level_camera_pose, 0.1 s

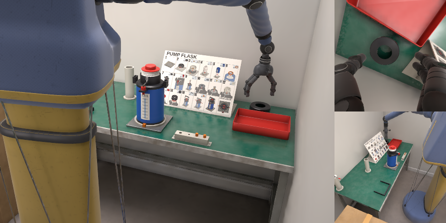R 552 710 1775, -2 100 -1, -99 -2 -10, 129, tips 0 -77 177, 15 75 178, -15 75 178. Base. Camera 846, 1 43 90, 100 -2 0
R638678694498600499401498490129t500500500i500500500m500500500 B500500500

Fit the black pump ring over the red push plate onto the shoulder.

R642687695500600500400500491130
